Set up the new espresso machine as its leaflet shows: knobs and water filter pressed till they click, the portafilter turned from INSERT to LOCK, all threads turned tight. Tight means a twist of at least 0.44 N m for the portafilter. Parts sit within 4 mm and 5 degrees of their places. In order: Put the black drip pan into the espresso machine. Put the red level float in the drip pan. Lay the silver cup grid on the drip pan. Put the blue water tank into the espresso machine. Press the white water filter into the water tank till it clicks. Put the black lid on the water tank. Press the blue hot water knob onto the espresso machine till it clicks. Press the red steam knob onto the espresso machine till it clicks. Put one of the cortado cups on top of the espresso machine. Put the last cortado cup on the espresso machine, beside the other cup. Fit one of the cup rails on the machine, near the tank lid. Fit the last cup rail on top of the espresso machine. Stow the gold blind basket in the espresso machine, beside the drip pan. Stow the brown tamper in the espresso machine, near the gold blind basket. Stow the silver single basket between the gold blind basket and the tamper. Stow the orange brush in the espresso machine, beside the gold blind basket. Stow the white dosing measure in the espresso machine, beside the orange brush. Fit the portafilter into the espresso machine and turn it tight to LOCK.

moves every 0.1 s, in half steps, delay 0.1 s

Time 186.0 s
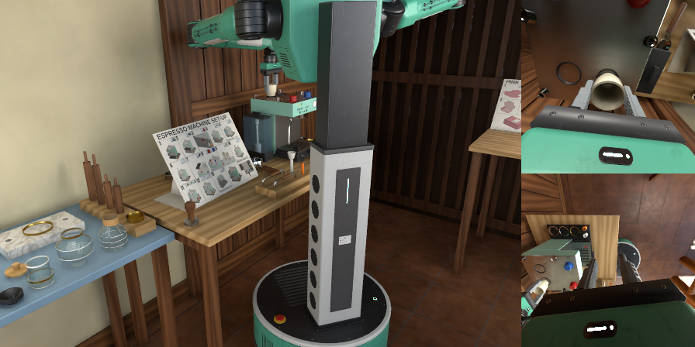C520 R610530747500600499588500453039e692475702 L508577749499600500437499422053e434508693

L500508498
L499506496
L499504496
L499502496e502494502
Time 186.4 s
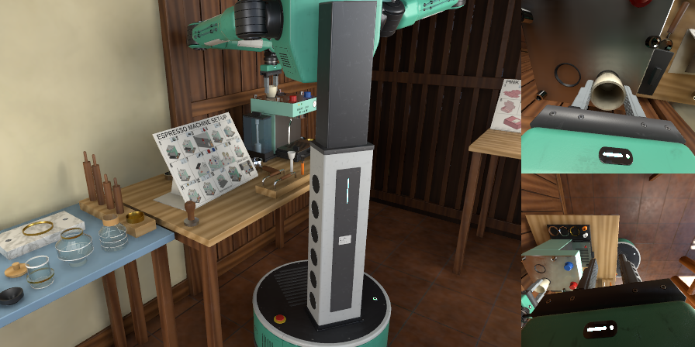C520 R610530747500600499588500453039e692475702 L508579749499600500437499422053e435509693

L498502498e505496505
L498504498
L498506498
L498508498
L498498498
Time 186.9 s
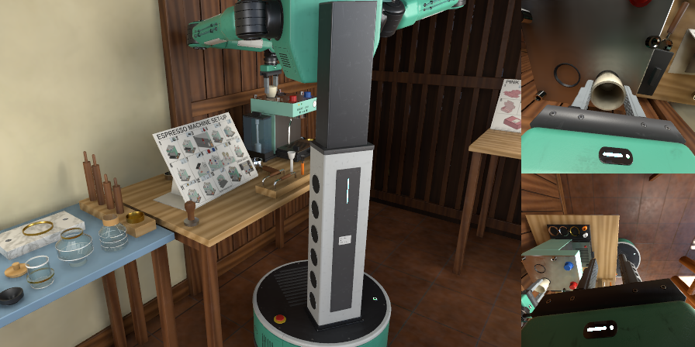C520 R610530746500600500588500453039e692475702 L508579749499600500437499422053e435508693

hold
hold
hold
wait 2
L499498496500500500511
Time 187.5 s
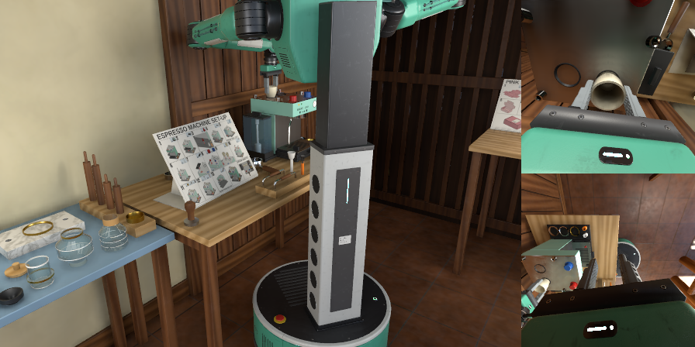C520 R610530747500600499588500453039e692475702 L508579749499600500437499422053e435508693

hold
hold
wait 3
L498494498
L500482498
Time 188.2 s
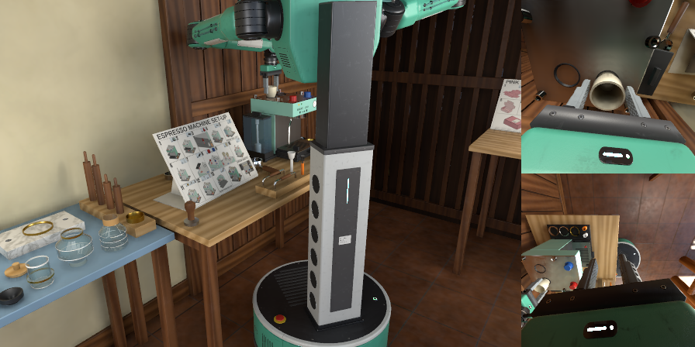C520 R610530747500600499588500453039e692475702 L508579749499600500437499422064e435508693

L500466498
L500450498
L499446496
L499464496
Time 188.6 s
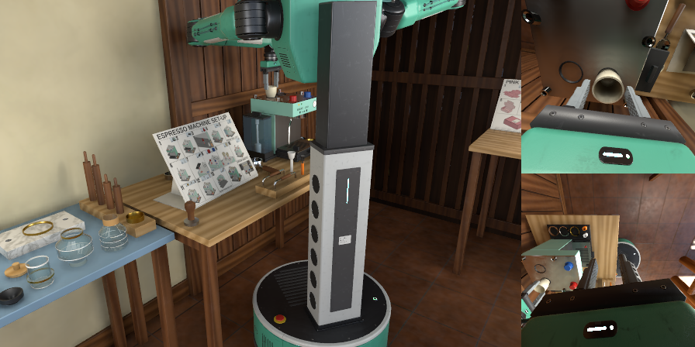C520 R610530747500600499588500453039e692475702 L508573749499600500437499422064e434506693

hold
hold
hold
hold
hold
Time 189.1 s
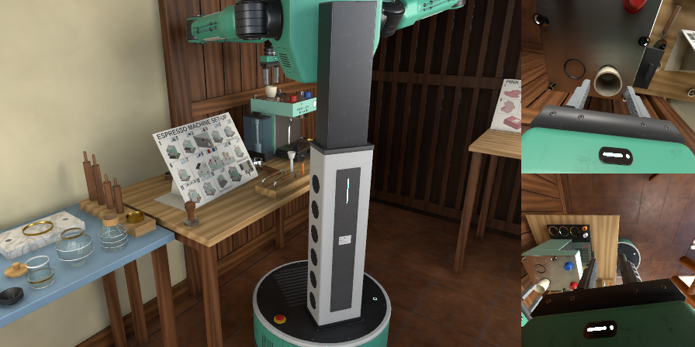C520 R610530747500600499588500453039e692475702 L508568749499600500437499422064e434504693

L499500496
hold
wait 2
R498498498500500500532 L465482473500488500500
L434468449500474500500e439480456
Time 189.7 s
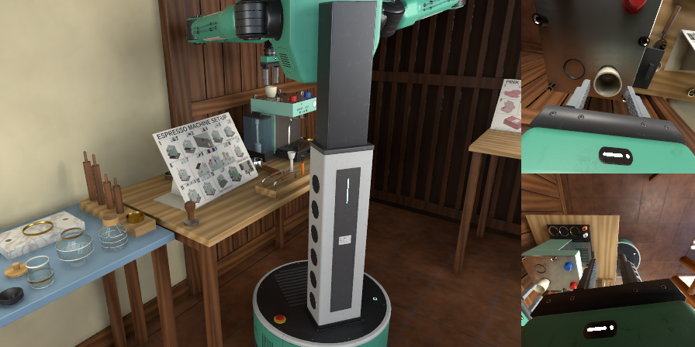C520 R610530747500600499588500453052e692475702 L506568747499600500439499420064e432503691

L417460437500468500500
L418460435500468498500
L419460437500468498500
L419462437500468500500
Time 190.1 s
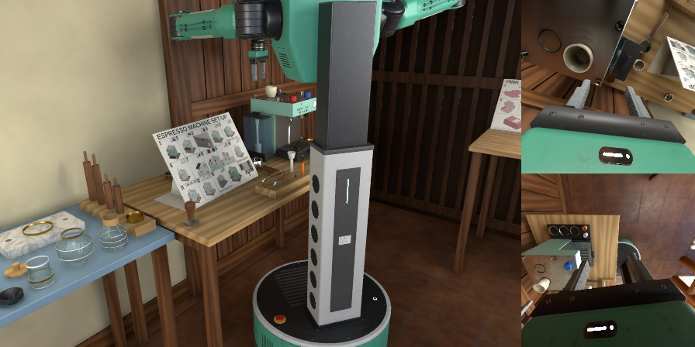C520 R609530747500600499588500453071e692475702 L491561736500600500457500410064e419500681

L421462437498470500500
L421462437498468500500e442476420
L421462439500468500500
L419462437500470500500
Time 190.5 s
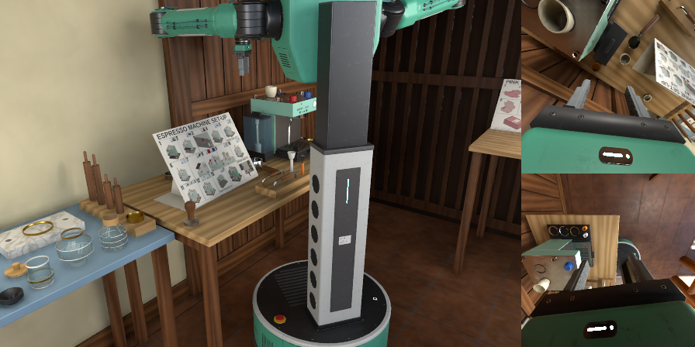C520 R610530747500600499588500453071e692475702 L475553724500600500478500402064e406496664

L419462437498470500500
L419462437498468500500
L421462439500468500500
L421462439500470500500
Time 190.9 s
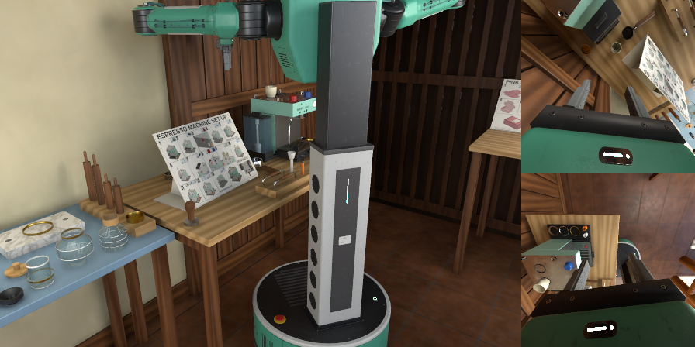C520 R610530747500600499588500453071e692475702 L458545711500600500501500400064e396493645

R501498496 L423462440500470500500
L427464442500470500500
L436468449498474500500
L451476461498480500500
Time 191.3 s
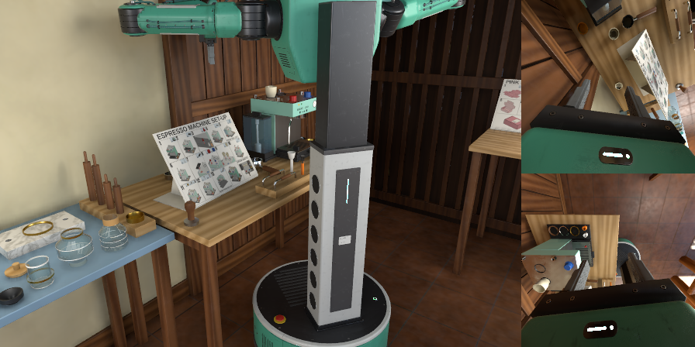C520 R610530746500600499588500453071e692475702 L442538699500600501522501403064e391492623

L471486476
L491494491500496502500
hold
L502500500500500500500
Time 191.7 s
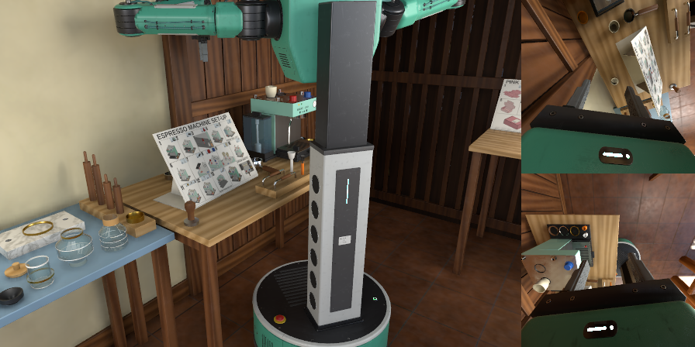C520 R609530746500600499588500453071e691475702 L437535695500600500530500404064e391492615

Le500492500
L501498496
hold
B500500501
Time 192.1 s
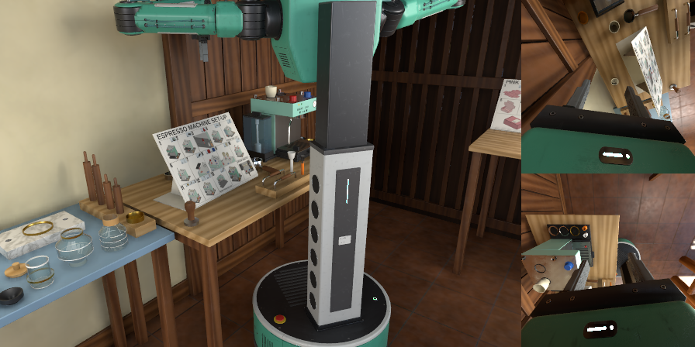C520 R609530746500600499588500453071e692475702 L437535695500600500529500404064e391491615

B499501507
B497502519
B495502533
B493503546
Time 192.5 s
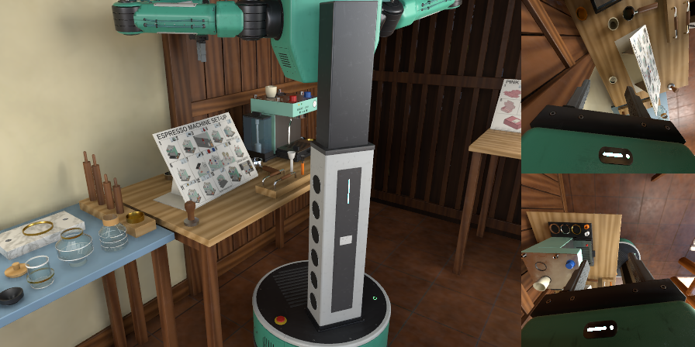C520 R603530748500600499590500457071e687475708 L433535688500600500534500406064e391491605

B491504557
B490505565
B489505573
B488506577
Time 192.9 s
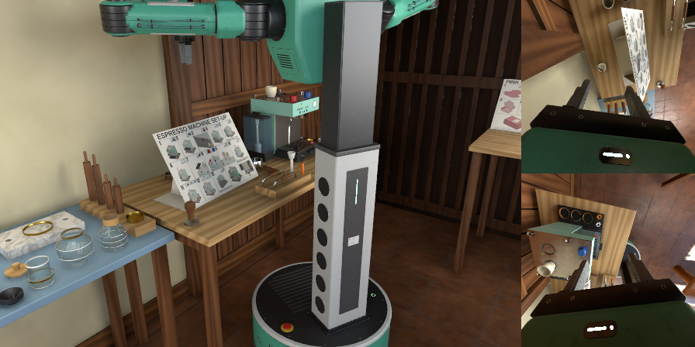C520 R576530750500600499597500475071e666475726 L420535659500600500551500414064e394491570

B488506578
B488506575
B489505572
B490505565
